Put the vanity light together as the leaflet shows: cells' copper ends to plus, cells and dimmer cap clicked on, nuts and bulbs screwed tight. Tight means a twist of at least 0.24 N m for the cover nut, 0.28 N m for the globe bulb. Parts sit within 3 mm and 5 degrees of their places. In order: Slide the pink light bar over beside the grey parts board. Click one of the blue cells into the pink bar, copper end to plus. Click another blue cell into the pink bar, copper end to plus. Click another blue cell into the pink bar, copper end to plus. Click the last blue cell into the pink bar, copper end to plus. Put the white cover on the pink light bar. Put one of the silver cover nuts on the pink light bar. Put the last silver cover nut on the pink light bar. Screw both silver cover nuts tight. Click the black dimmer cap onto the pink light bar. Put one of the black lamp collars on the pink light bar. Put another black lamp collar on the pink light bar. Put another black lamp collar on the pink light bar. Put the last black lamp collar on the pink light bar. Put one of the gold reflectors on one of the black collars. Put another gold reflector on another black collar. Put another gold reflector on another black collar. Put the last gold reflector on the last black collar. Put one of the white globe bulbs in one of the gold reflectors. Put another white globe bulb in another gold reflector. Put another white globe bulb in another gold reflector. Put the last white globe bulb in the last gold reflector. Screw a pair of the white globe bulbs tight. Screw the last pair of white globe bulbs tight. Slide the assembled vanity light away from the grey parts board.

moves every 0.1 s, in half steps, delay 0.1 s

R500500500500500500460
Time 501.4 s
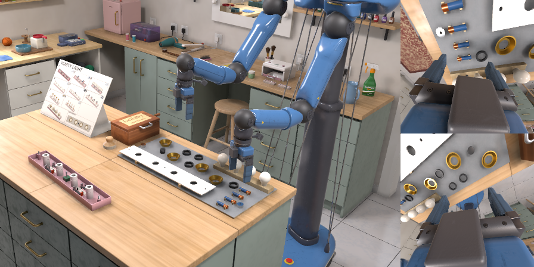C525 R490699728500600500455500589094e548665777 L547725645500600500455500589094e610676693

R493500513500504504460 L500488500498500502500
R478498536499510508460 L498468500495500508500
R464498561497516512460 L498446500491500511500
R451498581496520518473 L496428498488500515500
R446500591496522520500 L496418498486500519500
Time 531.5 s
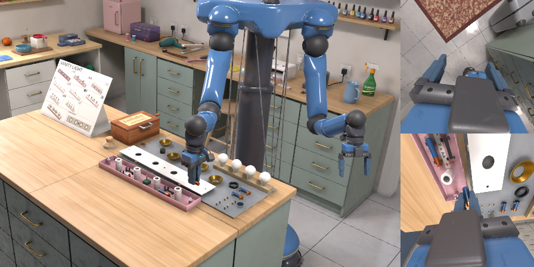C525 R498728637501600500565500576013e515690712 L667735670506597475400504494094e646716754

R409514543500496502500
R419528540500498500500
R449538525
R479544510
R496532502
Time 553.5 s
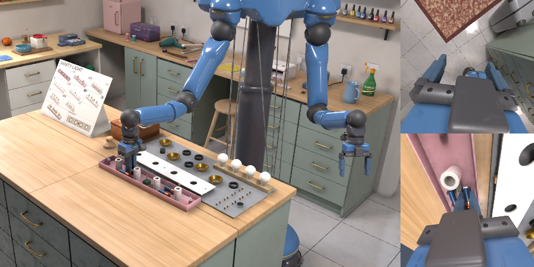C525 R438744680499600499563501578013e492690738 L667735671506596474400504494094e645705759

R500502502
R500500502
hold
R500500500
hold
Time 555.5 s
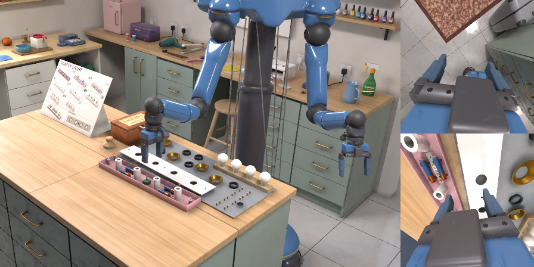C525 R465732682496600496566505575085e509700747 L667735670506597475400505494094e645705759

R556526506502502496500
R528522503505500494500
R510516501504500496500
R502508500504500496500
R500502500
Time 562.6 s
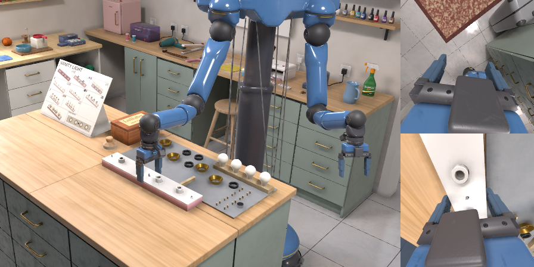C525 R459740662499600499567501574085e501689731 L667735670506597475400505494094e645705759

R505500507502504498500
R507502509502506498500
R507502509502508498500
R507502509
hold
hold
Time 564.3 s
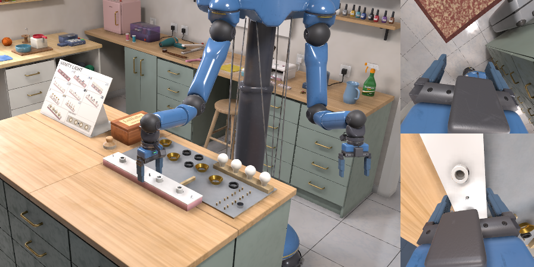C525 R460740662499600499568501573085e501689731 L667735670506597475400505494094e645705759

hold
hold
R500500500
R502494500 L504500498500494500460
R506476501500496498500 L511498489502478504460
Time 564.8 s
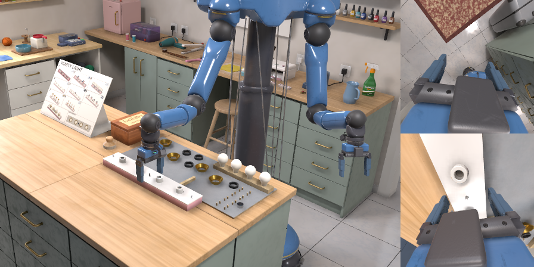C525 R460740663499600499568501573094e501689731 L667735670506597475400504492094e645705758

R520462502500482498500 L522498480503460506460
R542460502496456500500 L533498473505442507500
R558466502492434499460 L537496470505432507460
R564472501492426501460 L540496468505428507460
R566478499492426503460 L540496468503426506500
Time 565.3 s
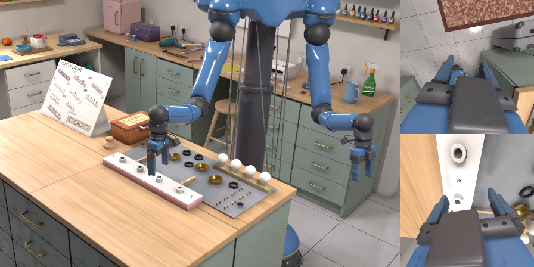C525 R472730663501600495529505596094e507693734 L676735663511598484419500441048e649699746

R566482499492426503500 L538494468502428502500
R566482501492424503460 L533494471502434500500
R566484501489424505470 L527496477500448500500
R566486501489424505500 L520498484500462500500
R566486501491424507500 L511498493500478500500
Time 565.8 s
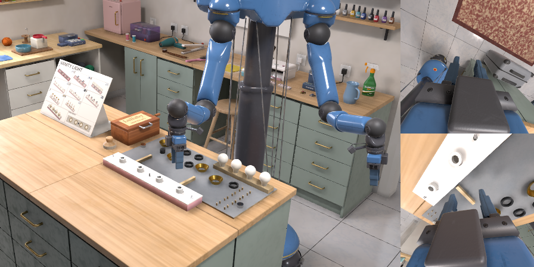C525 R490726663503599486458514590049e515698740 L684734656516599494462500407037e653692735

R566486501489426509500 L506496497498490500500
R566486501489426509500 L502498498498494500500
R566488501489426511500
R566488501489426513500 L500500500
R566488501488426515500
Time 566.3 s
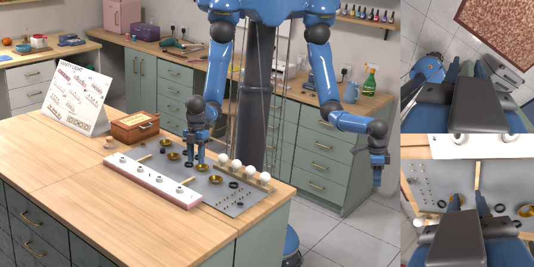C525 R509722663504598478409513539037e522702744 L685734655516598494468500405037e653691734

R566490501488426515500
R566490501488426515500
R564490501488428517500
R558490500488436517500
R546492499491450513500
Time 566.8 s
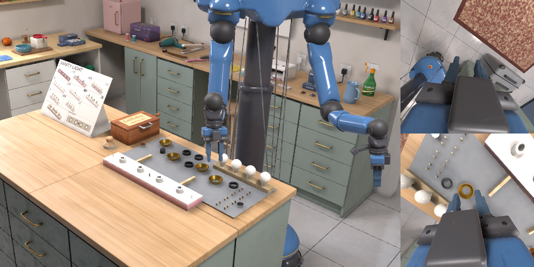C525 R527719663506596471404497472037e528704748 L685734655516598494468500405037e653691734

R530496501493466507500
R512498501496484504500
hold
hold
R500500500
B500500496
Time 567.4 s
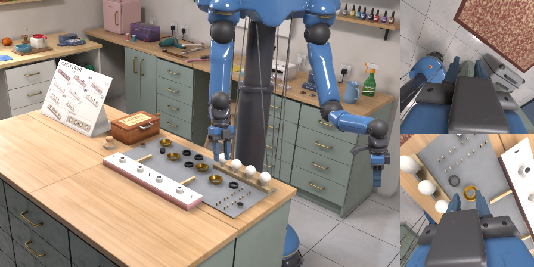C525 R530719663507595469410492457037e529704750 L685734655516598494467499405037e653691734

B501500487
B501500475
B501499464
B502499455
B503499446
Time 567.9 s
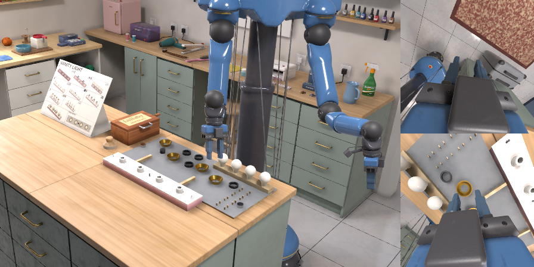C525 R519719667504595468406492465037e524704755 L672734646515599492459499409037e645691726

B503500439
B503499432
B503499428
B503499425
B503499423
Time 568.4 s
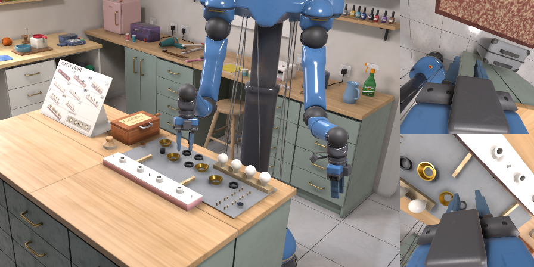C525 R486719686496595468401493490037e513704770 L629734627513599489438500422037e623691711

B503499423
B503499425
B503499429
R502498500 B503499433
B502499440
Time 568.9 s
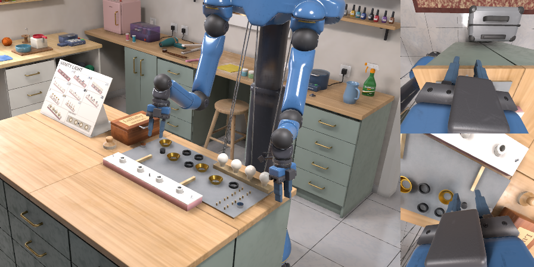C525 R456719717487595471402493519037e506704790 L576734620510598486418500443037e595691702

B502500448
B502500456
L502500500500500500500 B502500466
B501499477
B500500488
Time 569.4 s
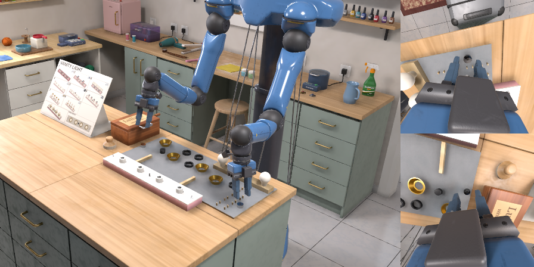C525 R443719739483595473407493535037e504704801 L545734623507598484409500458037e579691700

hold
hold
hold
hold
hold
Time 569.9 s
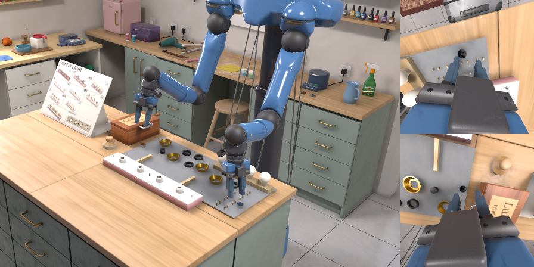C525 R443719741482595474407493536037e505704801 L543734623507598484409500459037e578691700

hold
B500500503
B500499511
B500499516
B500499512
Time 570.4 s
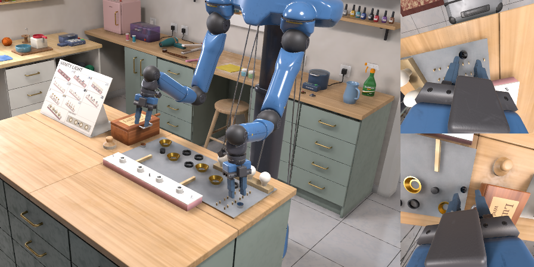C525 R443719738483595473406493534037e504704799 L546734623507598484410500457037e581691700

hold
hold
hold
hold
hold
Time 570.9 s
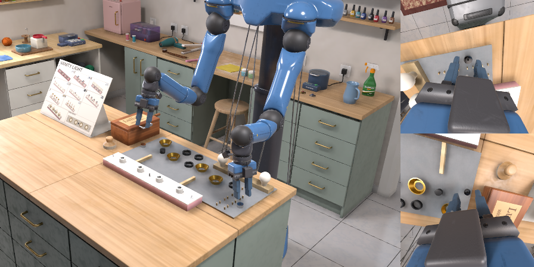C525 R444719736483595473406493533037e504704799 L549734622508598484410500456037e581691700

hold
R502520502504500496500 L496512502
R501544506509500491500 L492524503500502500500
R501566508511500487500 L492524503
R501574508511500487500 L496516502
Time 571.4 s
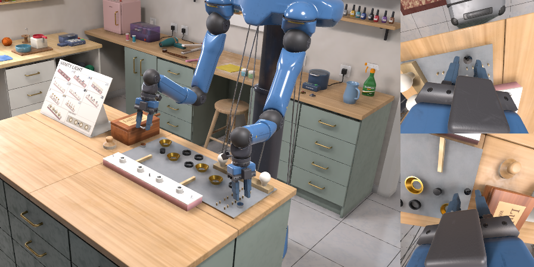C525 R444725737487597477406495533037e504704799 L548737623507598484410500456037e581691701

R501562506509500491500 L500508500
R502542504507500495500
R502524502 L502500500
R502512502500500498500
R500506502
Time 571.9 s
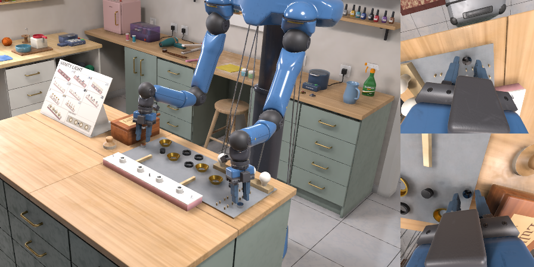C525 R445738738494598483405500533037e504704799 L547739623507598484410500456037e581692701

hold
hold
R500500500
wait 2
L500512500
L500524500
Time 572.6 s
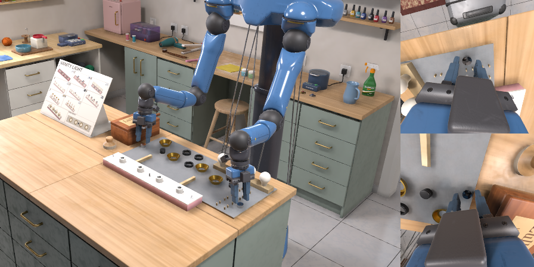C525 R445739738494598483405500533037e504704799 L547739622507598484410500456037e581692701

L500524500
L500516500
L500508502
hold
hold
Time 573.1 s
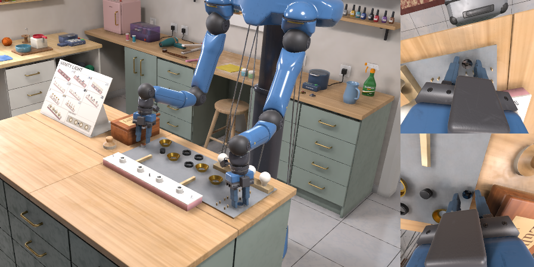C525 R445739738494598483405500533037e504704800 L547744623507599484410500456037e581692702

L500500500500500500463
hold
hold
hold
L502498500
hold
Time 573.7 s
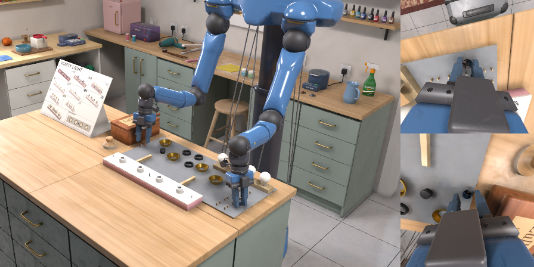C525 R445739738494598483405500533037e504704799 L547744623507598484410500456024e581692702

L500496500
L492482501500502500500
L482466500500508500500
L458464502500518500500
L431470505502528500500
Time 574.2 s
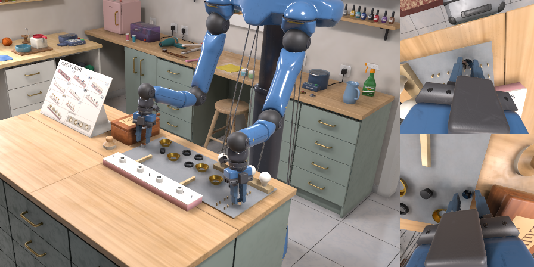C525 R445739738494598483405500533037e504704799 L543739623506599484407500463023e579690701

L417476505502534500500
L415480505500536500500
L415484505500536500500
L415486505500534500500
L415488505500534502500
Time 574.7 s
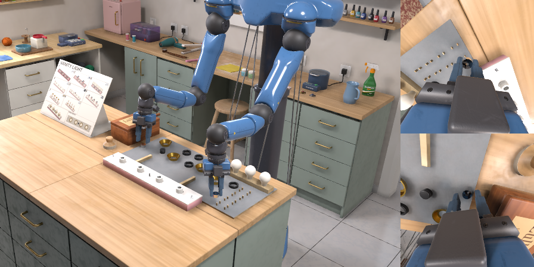C525 R445739738494598483405500533037e504704799 L519734624502599483400501495023e567682697

L419492506500534502500
L433496503500528500500
L451498503498520500500
L470500503498514502500
L486502501500508502500
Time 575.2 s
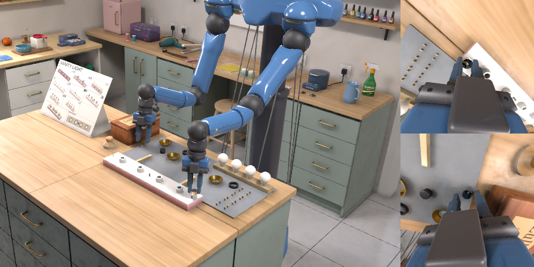C525 R444739738494598483405500533037e504704800 L503733625497598483402500518023e558673694

L494502499
hold
hold
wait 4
L500500502
L500504502
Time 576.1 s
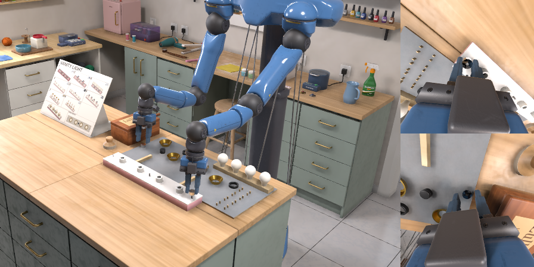C525 R445739738494598483405500533037e504704799 L502733625496599483402500520023e558672694

L500506502
L500508500
L500510500
L500508500
L500508500
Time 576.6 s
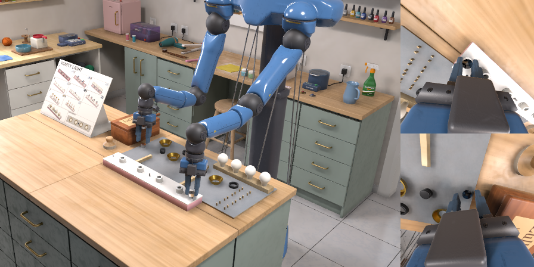C525 R445739738494598483405500533037e504704799 L502736625496599483402500520023e558672694

L500510500
hold
L502502502
hold
hold
